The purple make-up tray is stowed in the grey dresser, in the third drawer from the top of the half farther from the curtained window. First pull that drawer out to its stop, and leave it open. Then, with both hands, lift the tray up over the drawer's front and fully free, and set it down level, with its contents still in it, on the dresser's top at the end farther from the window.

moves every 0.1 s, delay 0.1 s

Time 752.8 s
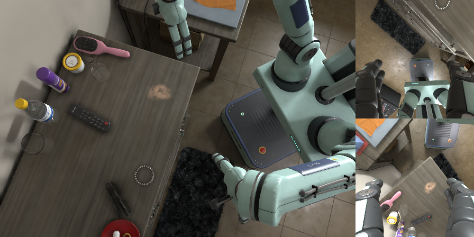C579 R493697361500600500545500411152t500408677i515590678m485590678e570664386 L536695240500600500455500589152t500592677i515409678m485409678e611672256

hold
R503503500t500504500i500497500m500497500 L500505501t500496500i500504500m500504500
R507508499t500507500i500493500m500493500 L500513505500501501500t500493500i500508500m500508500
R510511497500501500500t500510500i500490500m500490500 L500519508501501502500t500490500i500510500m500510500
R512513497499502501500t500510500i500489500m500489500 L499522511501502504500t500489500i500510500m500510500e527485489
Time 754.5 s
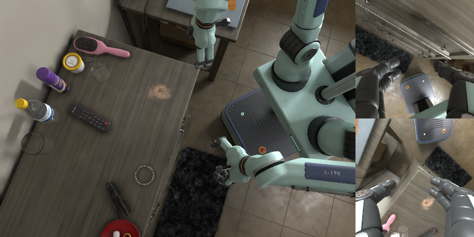C579 R518726355494600494522495403076t500444677i515543678m485543678e600656403 L534745261462592513482479596077t500556677i515456678m485456678e645658244

R517523493498507501500t500509500i500495500m500495500 L499540516501507514500t500491500i500505500m500505500
R517522493498507501500t500510500 L499540516501507514500t500490500
R515522492497507501500t500510500 L499539515501506514500t500489500
R513522492497506501500t500507499i500493499m500493499 L499538515500506514500t500496499i500505499m500505499
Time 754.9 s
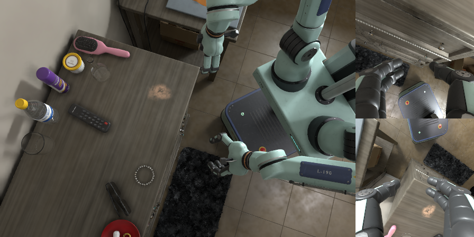C579 R525736352492599492512493401061t500456677i515539678m485539678e605656405 L533761268447583518495476597061t500544677i515461678m485461678e646659242

R513521492497506501500t500501500i500499500m500499500 L500537514500506514500i500501500m500501500
R512520491498507501500t500502500 L500536514500505513500t500498500
R511520490498507501500 L500536514499505513500t500497500
R509520490497506501500 L499535515499505513500i500499500m500499500
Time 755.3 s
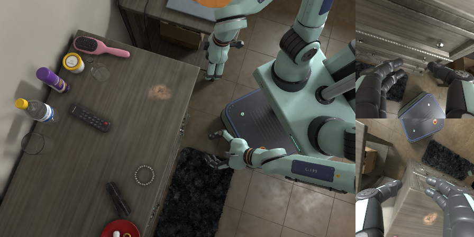C579 R530745348489599490502490401056t500459676i515537678m485537678e607656406 L532776274434572522507477597056t500541677i515462678m485462678e637662242

R509520490497506501500i500501500m500501500 L499535514499505513500e462518496
R508520489497506501500 L499536514499504513500e458525488
R508521488497506501500 L499537513499504513500e454533482
R507521488497506501500 L499537514498504512500e452540480
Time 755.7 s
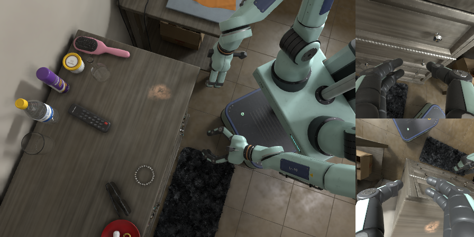C579 R533754344487598487493486401055t500460677i515538678m485538678e607656406 L532790281424559526517480596056t500540677i515462678m485462678e620671239

R506519489498505501500 L499538515498503511500e450545485
R505517489498505500500 L498539516499503511500e450550491
R504517489498505500500 L498539517499503511500e451555495
R504517488498504500500 L497539516499502510500e454558496
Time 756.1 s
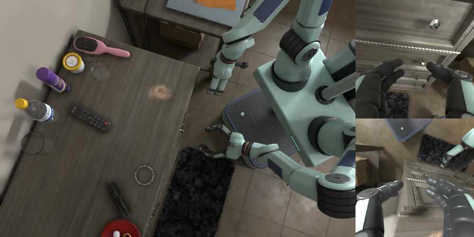C579 R535762339485598485486483402056t500460677i515538678m485538678e604656404 L531806287417548528524486596056t500540677i515462678m485462678e600691235

R504517488498504501500 L497539515499502510500e458561498
R503518487498505501500 L497539515499502510500
R503520485497505500500 L496539515498502510500
R503522484497504500500 L495538515498502510500
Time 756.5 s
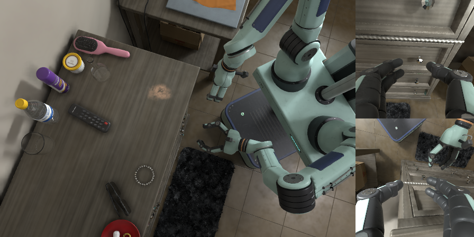C579 R536770333484597483479480404056t500460677i515538678m485538678e599656401 L529822294412536530529492595056t500540677i515462678m485462678e584717234

R503525483498505501500 L494538515498502511500
R504530478498506501500 L492539514498502512500e484568504
R505534474497505500500 L490539512499501511500e488565509
R504531477498503500500 L487534509499501507500
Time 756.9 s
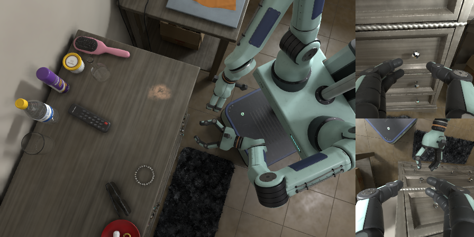C579 R538782324482597482472477407056t500460677i515538678m485538678e587658394 L525838300408523531532499595056t500540677i515462678m485462678e577745236

R503524482 L486527507
R503516487 L487520504
R502511491 L490515503
R501506496 L495508502
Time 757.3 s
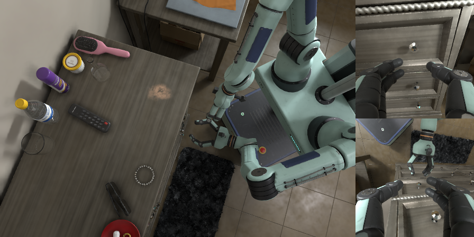C579 R539790318482597481471477407056t500460677i515538678m485538678e579660387 L520848302407520532532500595056t500540677i515462678m485462678e576755239

hold
hold
hold
hold
R500501500 L500502500
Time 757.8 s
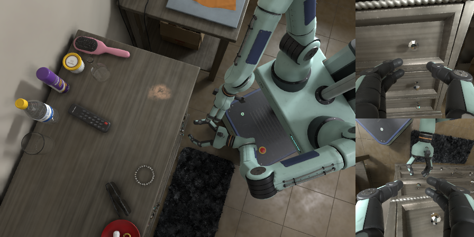C579 R539791318481596481471476407056t500460677i515538678m485538678e579660387 L520848302407521532532500595056t500540677i515462678m485462678e576755240

R500506500e500506501 L500507500e499507502
R500513500e500513501 L500513499e499513501
R500519500e500519501 L500519500e500519500
R500524500e498522499 L500523500e500524500
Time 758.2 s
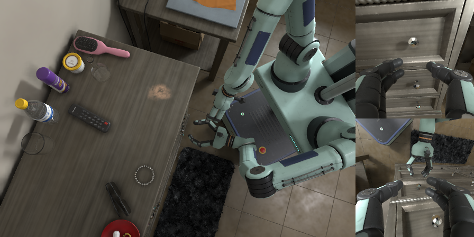C579 R539795318481596481471476407056t500460677i515538678m485538678e579665387 L520852302407521532532500595056t500540677i515462678m485462678e575760240

R500527500e497523497 L500527500e500528501
R500525500e498522498 L500525500e500526500
R500522500e500521500 L500522500e500523500
R500520500e501521501 L500520500e500521500
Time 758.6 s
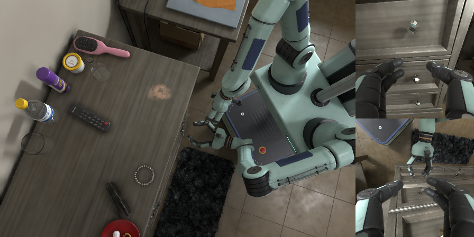C579 R539805318481596481471476407056t500460677i515538678m485538678e578674386 L520863302407521532532500595056t500540677i515462678m485462678e575771240

R500521500e501521501 L500521500e500521500
R500521500e500521501 L500521500e500521500
R501521500e500521500 L500521500e500521500
R500521500e500521500 L500521500e500521500
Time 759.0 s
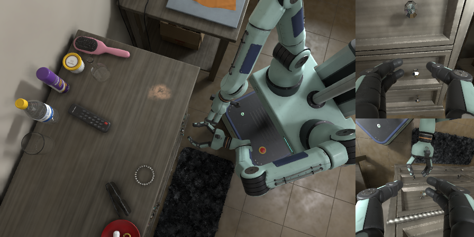C579 R539814318481596481471476407056t500460677i515538678m485538678e578683386 L520872302407521532532500595056t500540677i515462678m485462678e575780240

R500522500e500521500 L500521500e500522500
R500521500e500521500 L500521500e500522500
R500520500e501521501 L500520500e500520500
R500520500e501521501 L500520500e500521501
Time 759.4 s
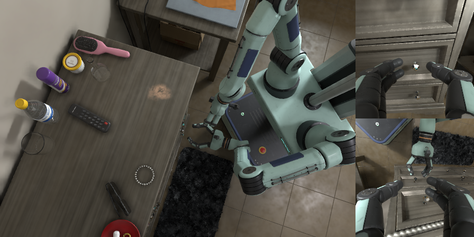C579 R539823318481596481471476407056t500460677i515538678m485538678e578692386 L520881302407521532532500595056t500540677i515462678m485462678e575789240

R500519500e502521502 L500519500e500520500
R500515500e504519504 L500515500e500516500
R500508500e503512503 L500508499e500509500
Le500502500
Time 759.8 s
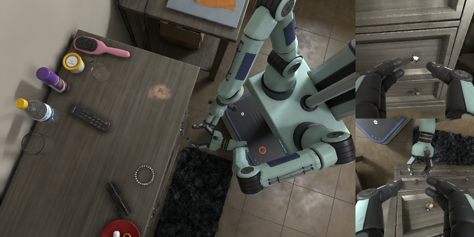C579 R539830318481596481471476407056t500460677i515538678m485538678e579700387 L520888302407521532532500595056t500540677i515462678m485462678e575795240

L500500500
hold
hold
hold
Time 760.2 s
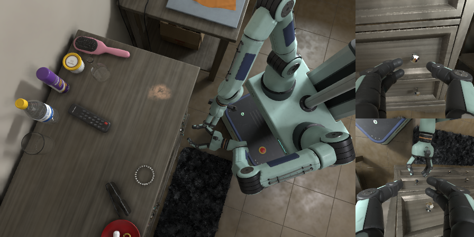C579 R539830318481596481471476407056t500460677i515538678m485538678e579700387 L520888302407521532532500595056t500540677i515462678m485462678e575795240

L492502503t500498500i500502500m500502500
L483503506t500495500i500505500m500505500
L478504508
L478504507500499500500t500495500i500505500m500505500
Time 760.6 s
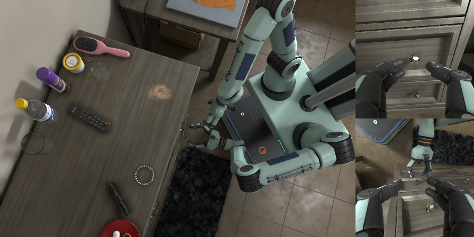C579 R539830318481596481471476407056t500460677i515538678m485538678e579700387 L514889304407521532532500595049t500537677i515465678m485465678e574795243

L480503507t500495500i500505500m500505500e496501513
L482502506t500495500i500505500m500505500e496498513
L486502504t500495500i500505500m500505500e497499510
L490501503t500495500i500505500m500505500e498499507
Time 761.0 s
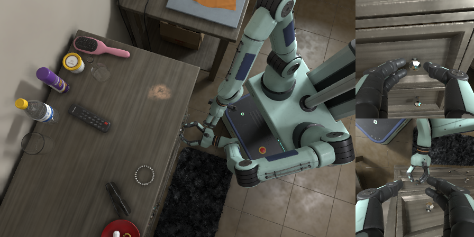C579 R539831318481596481471476407056t500460677i515538678m485538678e579700387 L506890307407520531532500595038t500531677i515471678m485471678e573795248

Lt500495500i500505500m500505500
L498500501t500495500i500505500m500505500
Lt500495500i500505500m500505500
Lt500501500i500505500m500505500
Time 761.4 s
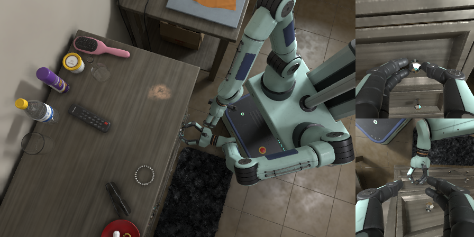C579 R539830318481596481471476407056t500460677i515538678m485538678e579700387 L505891307407521531532500595027t500526677i515476678m485476678e573795249

Lt500501500i500505500m500505500
L500500499i500505500m500505500
Li500505500m500505500
Li500505500m500506500
Li500502500m500501500
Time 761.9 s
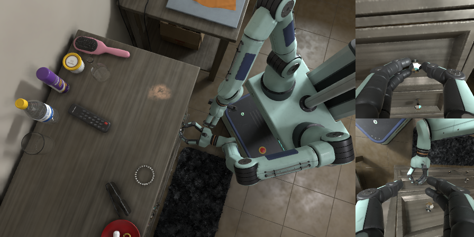C579 R539830318481596481471476407056t500460677i515538678m485538678e579700387 L505891307407521531532500595023t500528677i515483679m485482679e573795249

Lt500488496i500508497m500508497
Lt500477491i500515493m500516493
Lt500469486i500522489m500523489
Li500521490
L504500499i500522490
L509500497
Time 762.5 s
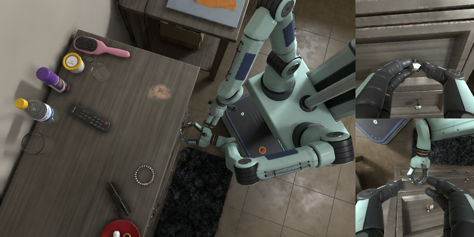C579 R539831318481596481471476407056t500460677i515538678m485538678e579700387 L505891307407521531532500595018t500525676i515484677m485483678e573795249

L518500494
L528500491
L537500488
L545500485
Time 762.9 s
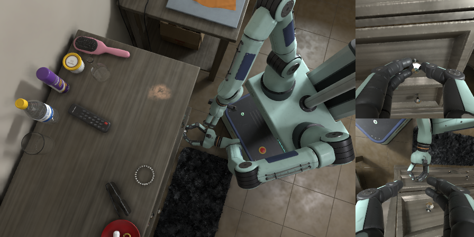C579 R539831318481596481471476407056t500460677i515538678m485538678e579700387 L514891304407521531531500595018t500525676i515484677m485483678e574797243

L551500483
L555500482
L556500481
L557500481
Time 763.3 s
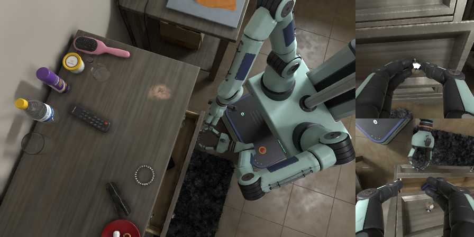C579 R539831318482596481471476407056t500460677i515538678m485538678e579700387 L535891297407521531531500595018t500525676i515484677m485483678e580802230

L558500481
L558500480
L556500481
L553500482
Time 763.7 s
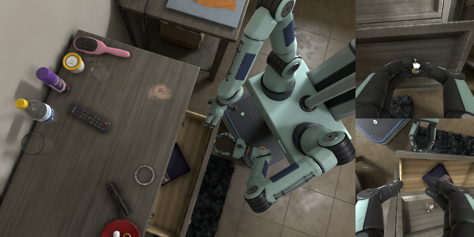C579 R539831318482596481471476407056t500460677i515538678m485538678e579700387 L558891289407521531532500595018t500525676i515484677m485484678e590811217

L547499484
L540499486
L532499489
L525499491
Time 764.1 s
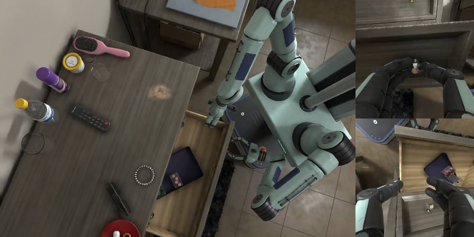C579 R539831318481596481471476407056t500460677i515538678m485538678e579700387 L574891284407521531532500595018t500525676i515484677m485483678e598818209

L518499493
L513499495
L510499496
L508499496
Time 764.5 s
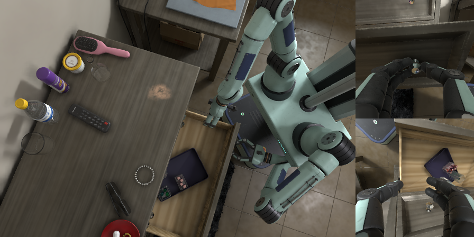C579 R539831318481596481471476407056t500460677i515538678m485538678e579700387 L580891282407521531532500595018t500525676i515484677m485483678e601820206

L508499497
L507499497
L506499497
hold
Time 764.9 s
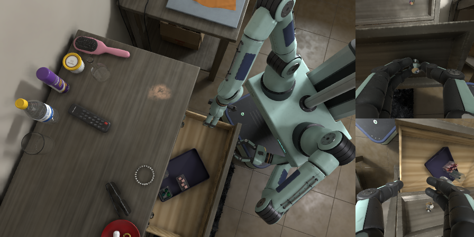C579 R539831318481596481471476407056t500460677i515538678m485538678e579700387 L581891282407520531532500595018t500525676i515485677m485484678e602821206

hold
R500504493t500503500i500497500m500497500
R500508484500502499500t500505500i500495500m500495500
R499513475499504496500
R498516468499506494500i500498500m500498500
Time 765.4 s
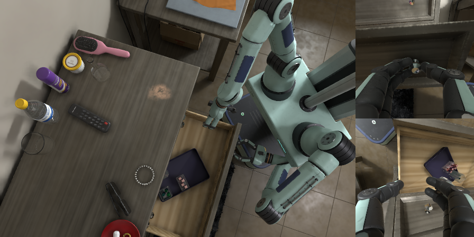C579 R538833313482597481469477408050t500463677i515535678m485535678e574702382 L581891282407520531531500595018t500525676i515485677m485484678e602821206

R497521460499509492500t500511497i500492498m500492498
R497524453500512489500t500501500i500499500m500499500
R497526451500514488500t500508498i500494499m500494499
R497526451500515487500t500496501i500502501m500502501
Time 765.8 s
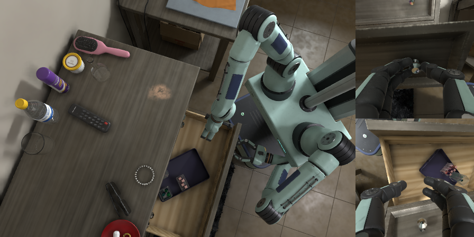C579 R537842296493598483453482413039t500469675i515531677m485531677e559712365 L581891282407520531531500595018t500525676i515485677m485484678e603821206

R497526451501516487500t500497501
R496526451502516486500
R496526450502516487500
R496526451502515488500
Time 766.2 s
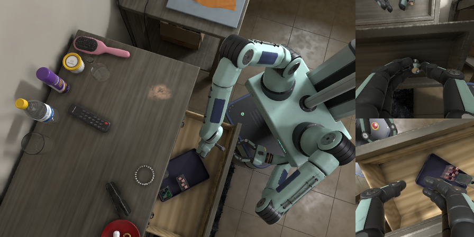C579 R536853275510599486432496427042t500467676i515532678m485532678e546728347 L581891282407520531531500595018t500525676i515485677m485484678e602821206

R498528452503514489500
R498530455503513490500
R499533462503512490500
R501534472503511491500
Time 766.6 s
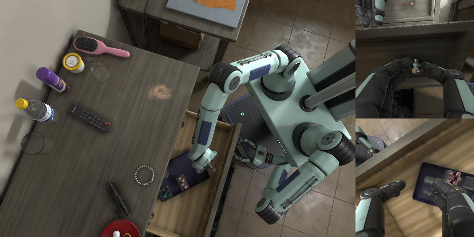C579 R535866256523596488419512442043t500466676i515532678m485532678e541748330 L581891282407520531531500595018t500525676i515485677m485484678e602821206

R502534483502508494500
R503530492501505497500
R503524498
R503517499
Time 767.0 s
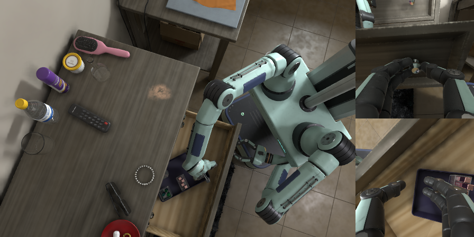C579 R537879249531595489415522451043t500466677i515532678m485532678e539760324 L581891282407520531531500595018t500525676i515485677m485483678e602821206

R502510500
hold
hold
hold
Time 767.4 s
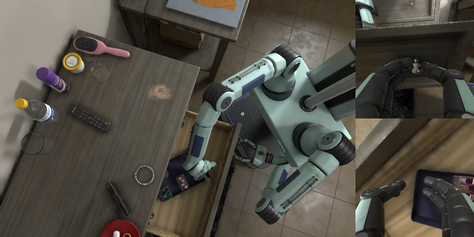C579 R537883249530595488415521451043t500466677i515532678m485532678e538762323 L581891282407520531532500595018t500525676i515485677m485484678e602821206

R501506500t500502500i500499500m500499500
R502514499t500505500i500495500m500495500e497512497
R502522499e496518496
R503525498500499500500t500505500i500495500m500495500
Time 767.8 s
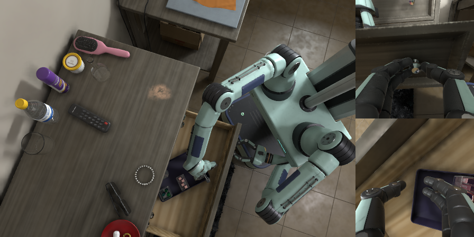C579 R538887249530595488415521451038t500469676i515530678m485530678e538766323 L581891282407520531532500595018t500525676i515485677m485484678e603821206

R503525498t500505500i500495500m500495500
R503523498t500505500i500495500m500495500
R503520499500500501500t500505500i500495500m500495500
R502517499t500505500i500495500m500495500
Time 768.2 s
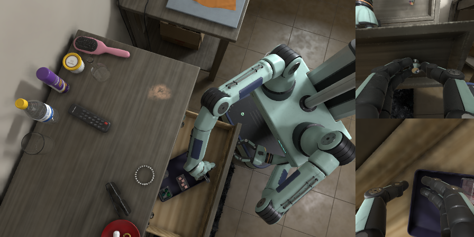C579 R539897248531595489416521450026t500475676i515524678m485524678e537774320 L581891282407520531532500595018t500525676i515485677m485484678e603821206

R501513499t500505500i500495500m500495500
R501510500t500505500i500495500m500495500
R501505500t500505500i500495500m500495500
Rt500505500i500495500m500495500
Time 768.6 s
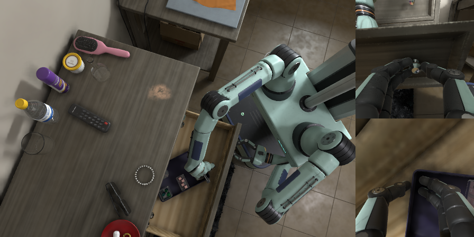C579 R539903248530595489416521450015t500481676i515518678m485518678e538777319 L581891282407520531532500595018t500525676i515485677m485484678e603821206

Rt500505500i500495500m500495500
Rt500499500i500495500m500495500
Ri500495500m500495500
Ri500495500m500495500
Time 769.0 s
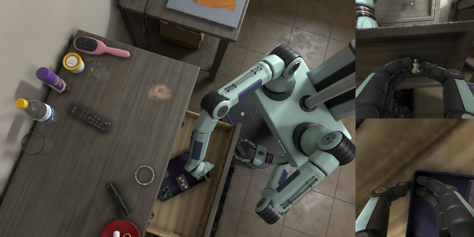C579 R539903248530595489416521450007t500483677i515513678m485513678e538776319 L581891282407520531532500595018t500525676i515485677m485484678e603821206

Ri500495500m500495500
Rt500504499i500498499m500498499
Rt500513495i500492496m500492496
Rt500523490i500485493m500485493
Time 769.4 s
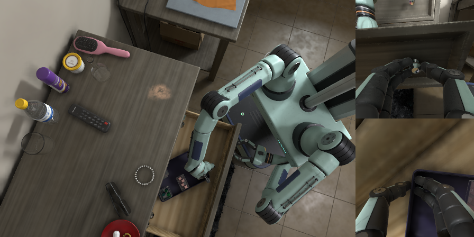C579 R539903248530595489416521450001t500484676i515508677m485507677e538777319 L581891282407520531532500595018t500525676i515485677m485484678e603821206

Rt500529485i500480490m500480490
hold
Ri500480490
L500500500500500500500
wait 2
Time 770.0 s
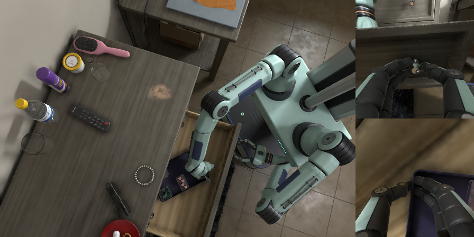C579 R539903248530595489416520450000t500486676i515507677m485506677e538776318 L581891282407520531531500595018t500525676i515485677m485484678e603821206

hold
R500499500 L500500500
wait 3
R500499502501498500500 L503500498t500479492i500515494m500516494
R501499504501497500500 L506499497501500501500t500494498i500505498m500505498
R502499506501496500500 L506499497t500501500i500499500m500499500
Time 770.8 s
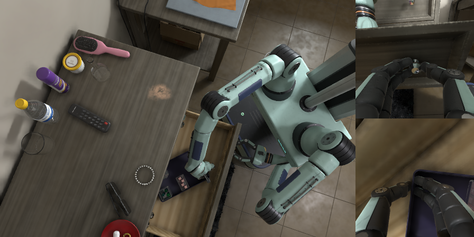C579 R539903248529595490416520449000t500486676i515507677m485506677e538776318 L581891282407520531532500595019t500525676i515485677m485483678e603822205

R503499508501495500500
R504499509501493500500 Li500499500m500499500
R504499511501492500500 L501500500t500500499i500499500
R504499512502492500500 Lt500502499i500496499m500497499
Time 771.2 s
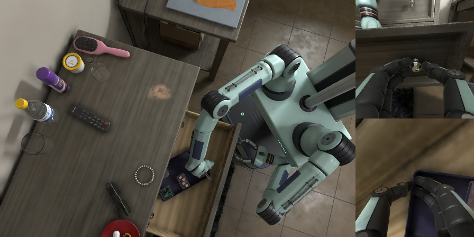C579 R540903252530595493420520443000t500486676i515507677m485506676e537775319 L582891281407519531531500595023t500528677i515483678m485481678e604822205

R504499512502492501500 L500500500t500507499i500490500m500490499
R504499511502491501500 Lt500511500i500485500m500485499
R504499511502491501500 L501499500500501500500t500508501i500488501m500488500
R503499511502492501500 L504497498500504499500t500503501m500494501
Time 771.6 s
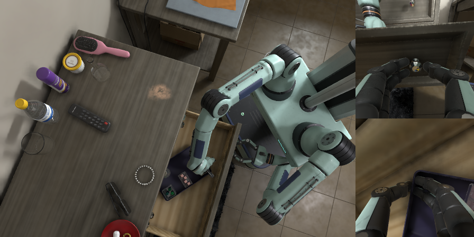C579 R542903257529596498427520435000t500486676i515508677m485505676e538773320 L582891281407519531532500595041t500536676i515473677m485471677e604822205

R503499512502492501500 L507494496499508499500t500499501
R503500512502491501500 L510490492499514499500t500497500
R503500512503491501500 L510485489500518500500t500497500i500499500e475455512
R503499512503491501500 L506478484500522500500
